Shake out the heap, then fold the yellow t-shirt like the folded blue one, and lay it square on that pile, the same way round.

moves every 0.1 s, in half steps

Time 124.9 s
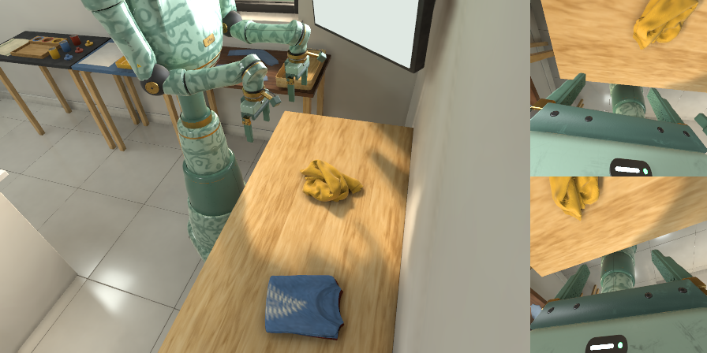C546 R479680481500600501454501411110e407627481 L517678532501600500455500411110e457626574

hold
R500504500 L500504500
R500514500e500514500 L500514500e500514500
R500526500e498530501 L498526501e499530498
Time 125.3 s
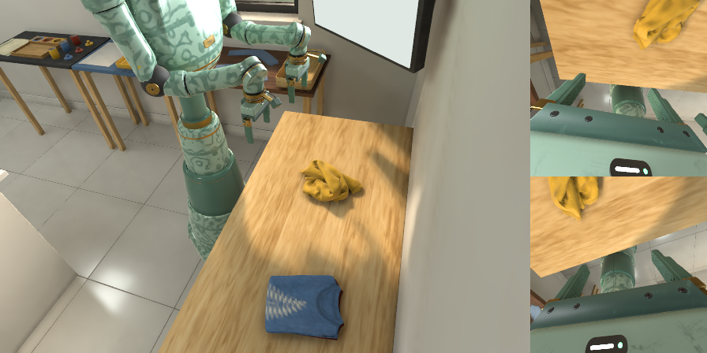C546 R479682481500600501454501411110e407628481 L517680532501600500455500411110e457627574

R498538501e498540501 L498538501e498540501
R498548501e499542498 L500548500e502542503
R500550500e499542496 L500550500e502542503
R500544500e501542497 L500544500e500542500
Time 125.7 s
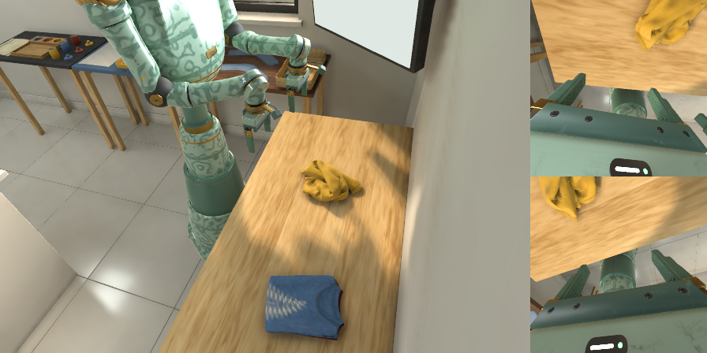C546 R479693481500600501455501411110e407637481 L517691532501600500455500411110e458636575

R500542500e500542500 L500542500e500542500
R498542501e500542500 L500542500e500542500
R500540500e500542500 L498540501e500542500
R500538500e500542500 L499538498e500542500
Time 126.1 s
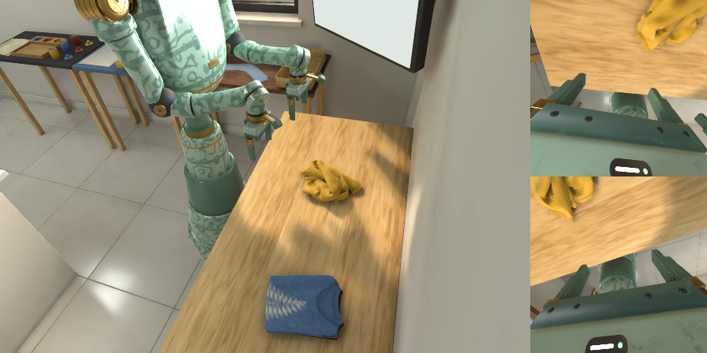C546 R479702481500600501454501411110e407646481 L517700532501600500455500411110e457645575

R500540500e500542500 L499540498e500542500
R500540500e498542501 L500540500e500542500
R499542498e500542500 L498540501e500542500
R498540501e500542500 L498540501e499542498
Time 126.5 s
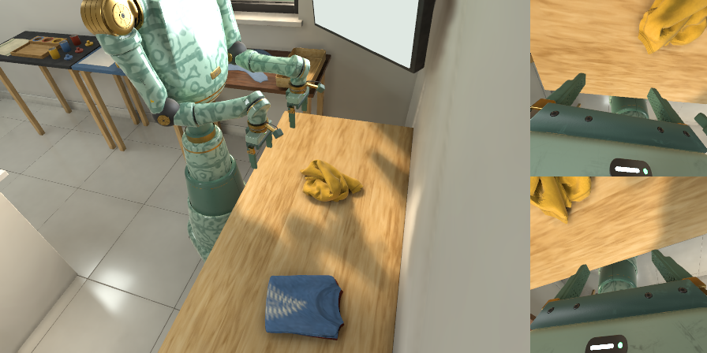C546 R479711481500600501454501411110e407655481 L517709532501600500455500411110e457655575

R498534501e499542503 L500534500e498542497
R500520500e499534506 L500520500e497534495
R500508500 L500508500
hold
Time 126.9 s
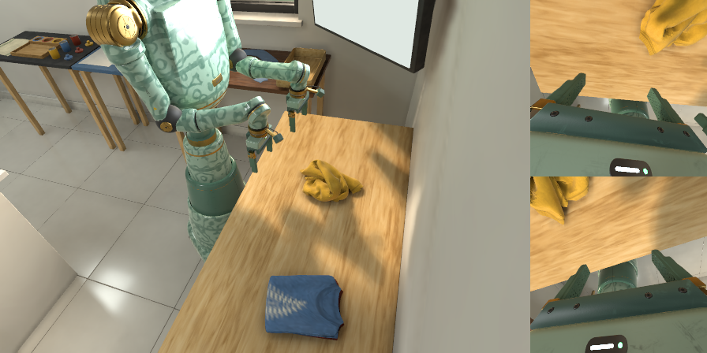C546 R479715481500600501454501411110e407662481 L517713532501600499455500411110e457661574

hold
hold
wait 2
Re499506503 Le499506498
hold
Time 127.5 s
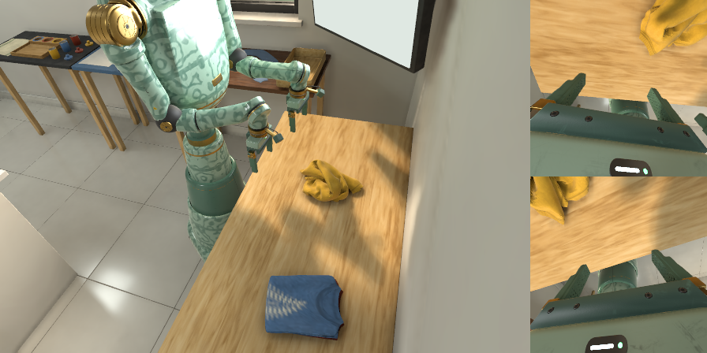C546 R479715481500600501454501411110e407662481 L517713532501600500455500411110e457662574

hold
hold
hold
Le504504507
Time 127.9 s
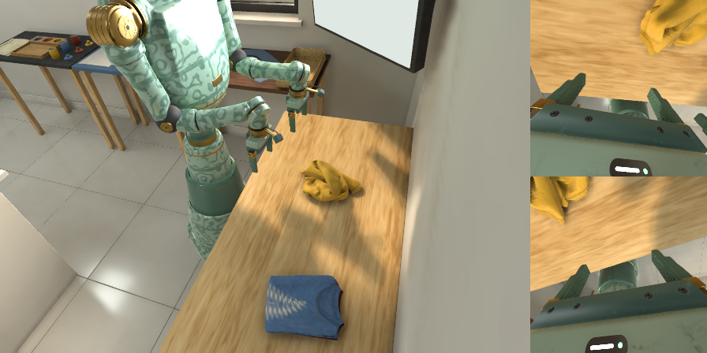C546 R479715481500600501454501411110e407662482 L517713532501600499455500411110e457662574

Le515504519
Le521502529
hold
hold
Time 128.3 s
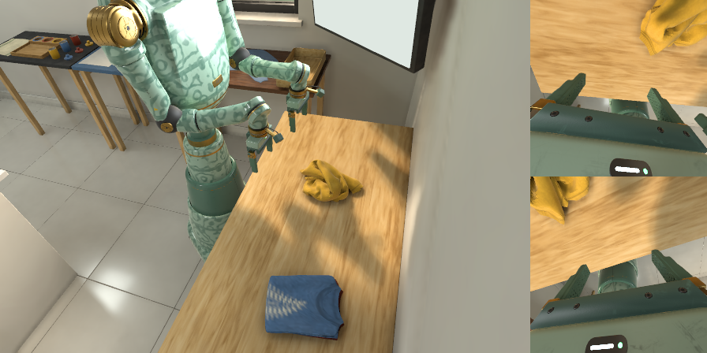C546 R479715481500600501454501411110e407663482 L517713532501600500455500411110e460662578

hold
hold
Re500500478
Re501500461
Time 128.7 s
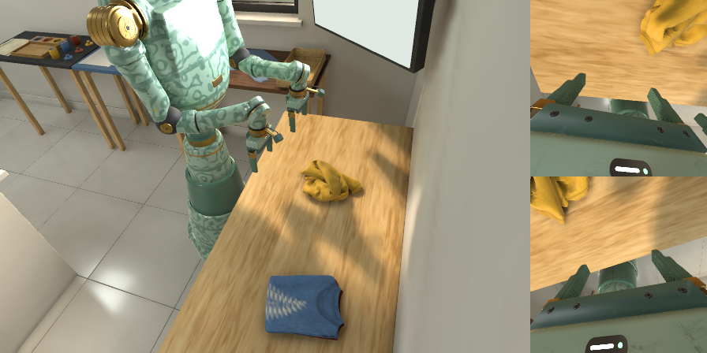C546 R479715481500600501454501411110e407663480 L517713532501600500455500411110e460662578

Re500500467
hold
hold
hold
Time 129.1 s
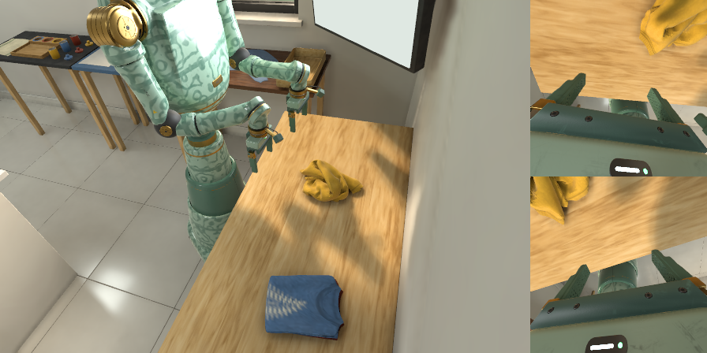C546 R479715481500600501454501411110e407663476 L517713532501600499455500411110e460662578

B501499501
B505497504
B512494509
B519491515
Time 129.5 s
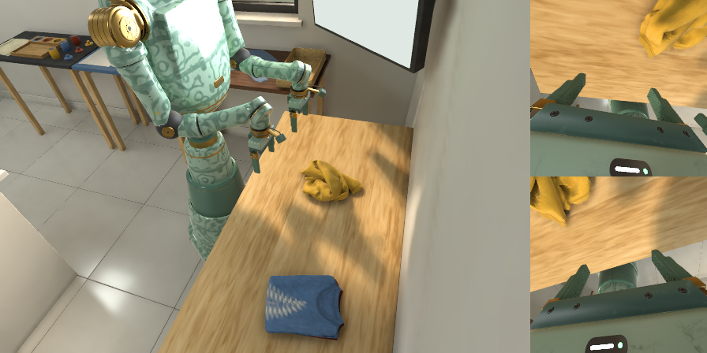C546 R482715479500600501456501410110e409663473 L519713531501600499457500410110e461662576

B524488519
B526486521
B526486521
B525487520
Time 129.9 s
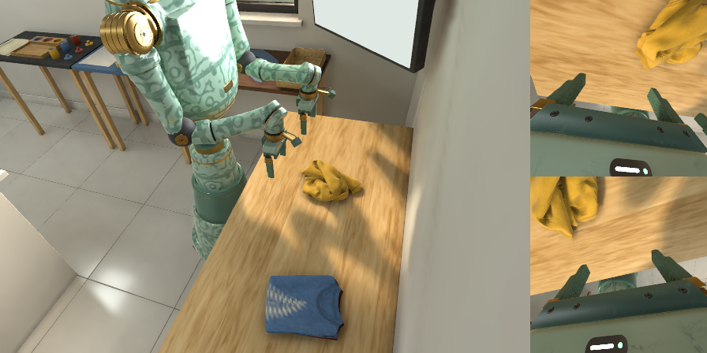C546 R494715473500600501462501408110e420663463 L527713527501600500463500407110e466662569

B522489518
B517491513
B511494508
L497498502
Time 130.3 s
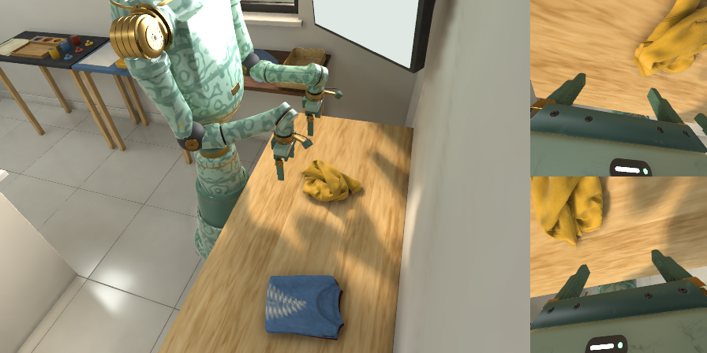C546 R500715470500600501465501406110e428663457 L532713525501600500466500406110e470662565

hold
hold
hold
hold
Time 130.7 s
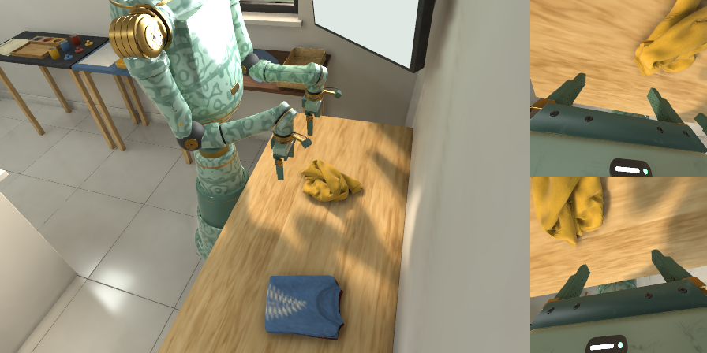C546 R500715470500600501465501406110e429663457 L531713525501600500466500406110e470662565

hold
hold
R491484487498500497500 L510486486498504497494
R483468470498500494500 L524474470496508493488
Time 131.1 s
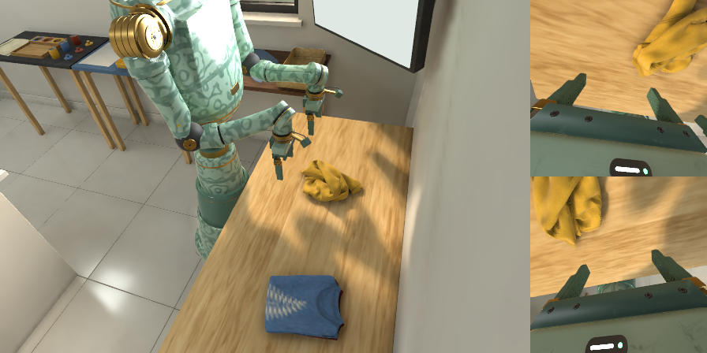C546 R499712468502600500465501406110e427663457 L533711523502600498464499407098e470662564

R480464463497500492500 L528470463495510492500
R482464464497500492500 L528470463496510491494
R481462467497500495500 L528470465496508491500
R480462465497498495500 L528470465493510490493
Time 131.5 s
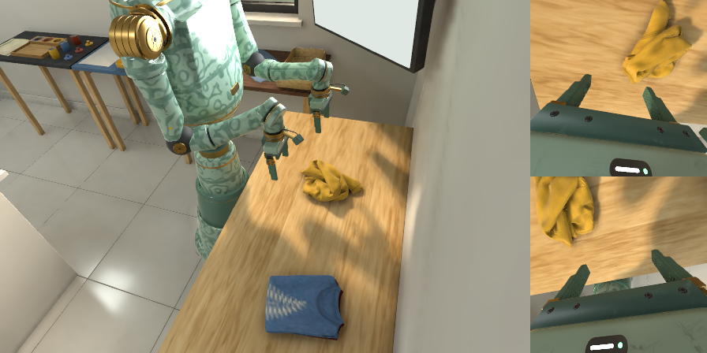C546 R495704460507600498465501406110e421664455 L539704515509599495458499409085e475661560

R483464466496498493500 L528470465493510490500
R482464464496500493500 L528470465495510492494
R482464464498500494500 L526470464495510492500
R481464467498500494500e479500485 L528470465495508492494
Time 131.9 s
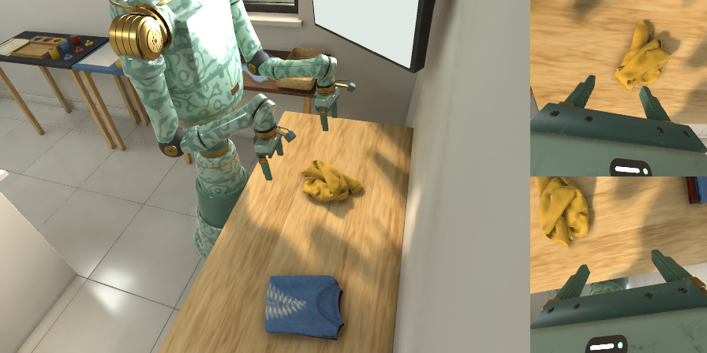C546 R491697453512599497466501406110e415664453 L545699508514599490451499413079e480658557

R481464467496500493500 L529470467495508492500
R480464465496500493500 L528470465495510492494
R482464464497500492500 L526468464496510491500
R482464464498500494500 L528468465496510491494
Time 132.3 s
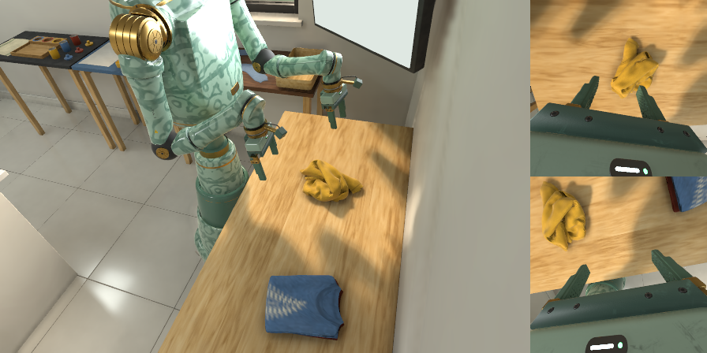C546 R486688445519598494466501406110e411664450 L551691500520597486444499417061e485655554

R480464465497500495500 L528470465493510490500
R483464466496500493500 L526470466493510490494
R483464466496500493500 L528468465495508492500
R482466469497500495500 L526470466495508492500
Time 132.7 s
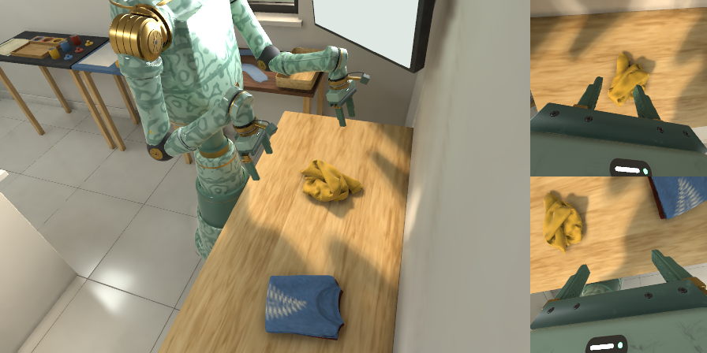C546 R482680437524597492466500406110e408664448 L557685492525595480439500421055e491652551

R490480480498500497500 L515482479
R497492495
hold
R500500500
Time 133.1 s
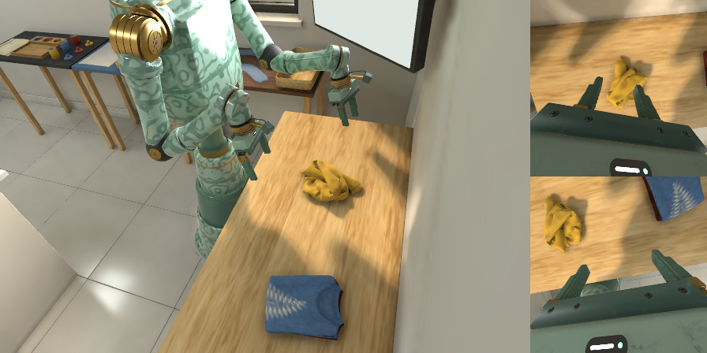C546 R481678436525597491466500406110e407664448 L559683490527594479438500422055e492650550

hold
hold
hold
R498504501 L501506502
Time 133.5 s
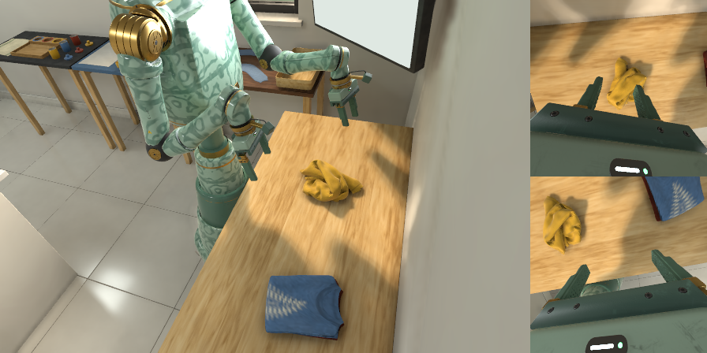C546 R481679435525597491466500406110e407664448 L559683490527594479438500422055e492650550

R498516501e499516496 L501516502e503516505
R500528500e502532499 L498528501e505532504
R500538500e504540502 L499538498e501542502
R501546502e498540497 L500546500e500544500
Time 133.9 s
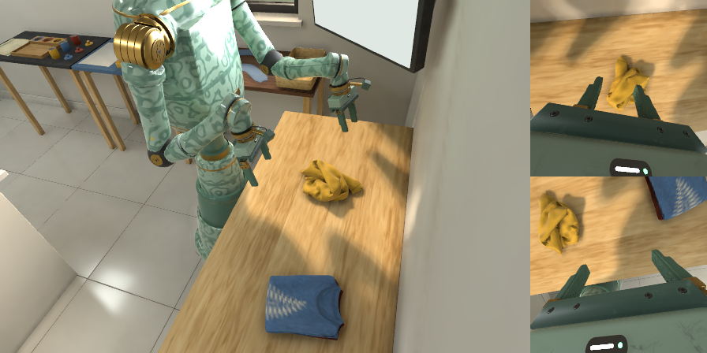C546 R481686435524597491466500406110e407669448 L559691490527594479438500422055e493656550

R500552500e493540493 L500550500e501544502
R500548500e494540494 L500548500e501544502
R498544501e498540497 L500544500e500544500
R498540501e499542498 L498540501e500544500
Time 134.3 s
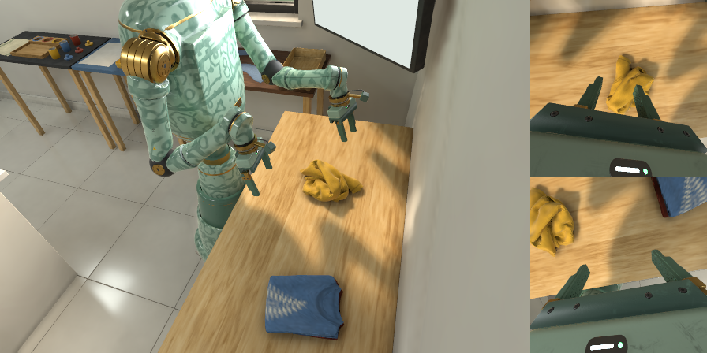C546 R481697435524597491466500406110e405678446 L559701490527594479438500422055e493666551

R500540500e500542500 L498540501e500544500
R500540500e503542501 L500540500e501544497
R500540500e503542501 L500540500e501544497
R500540500e501542502 L500540500e502544499
